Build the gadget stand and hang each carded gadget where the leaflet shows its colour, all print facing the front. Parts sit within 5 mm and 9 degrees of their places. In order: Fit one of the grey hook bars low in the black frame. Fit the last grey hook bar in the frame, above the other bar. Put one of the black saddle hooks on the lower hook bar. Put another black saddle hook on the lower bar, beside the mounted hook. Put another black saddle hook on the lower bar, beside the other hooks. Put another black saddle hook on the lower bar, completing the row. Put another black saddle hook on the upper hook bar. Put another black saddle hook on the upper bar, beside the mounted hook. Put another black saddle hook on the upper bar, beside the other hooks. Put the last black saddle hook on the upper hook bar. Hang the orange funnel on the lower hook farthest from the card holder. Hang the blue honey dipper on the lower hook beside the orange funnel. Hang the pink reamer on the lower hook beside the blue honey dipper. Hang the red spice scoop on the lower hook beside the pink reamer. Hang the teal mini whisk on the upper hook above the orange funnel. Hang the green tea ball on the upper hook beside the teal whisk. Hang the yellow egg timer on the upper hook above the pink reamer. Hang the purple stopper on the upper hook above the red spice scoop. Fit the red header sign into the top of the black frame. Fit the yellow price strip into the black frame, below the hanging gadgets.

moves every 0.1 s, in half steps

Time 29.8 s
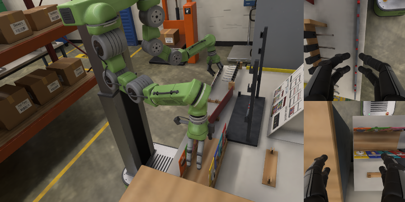C534 R517658388500600500544500590126t518426647i518574647m482574647r482426647e465615441 L581703603516598492413518545020t519518647i518482647m482482646r482518646e505641569

L496532502
L498530500
L498528500
L498526500
L498522500
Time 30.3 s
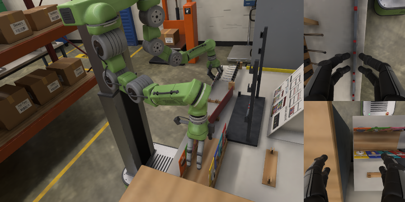C534 R517658388500600500544500590126t518426647i518574647m482574647r482426647e465615441 L581711603516598492413518545020t519518647i518482647m482482646r482518646e505643569

L498512500
L498502500
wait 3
Lt500494500i500506500m500504501r500496501
hold
Lt500494499i500506499m500504500r500496500
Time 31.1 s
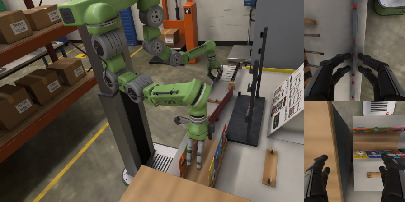C534 R517658388500600500544500590126t518426647i518574647m482574647r482426647e465615441 L581712603516598492413518545012t519513647i518486647m482484647r482516647e505643569

Lt500494500i500506500m500506500r500494500
Lt500495500i500506500m500506500r500494500
Lt499500500
Lt500501500i500500499m500506500r500494500
Lt500497499i500503499m500503499r500497499
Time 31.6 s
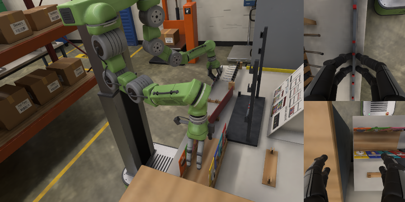C534 R517658388500600500544500590126t518426647i518574647m482574647r482426647e465615441 L581712603516598492413518545004t518511647i518490647m482490647r482510648e505643569

Lt500484493i500519491m500517491r500482491
Lt500474486i500534479m500532479r500467479
Lt500469480i500542469m500541469r500459469
Lm500539471r500460470
hold
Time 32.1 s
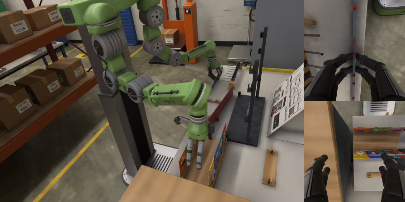C534 R517658388500600500544500590126t518426647i518574647m482574647r482426647e465615441 L581712603516598492413518545000t518507646i518492646m482492646r482508646e505643569

Lr500461471
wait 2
L498478500
L498458500
L502446498
L505446492
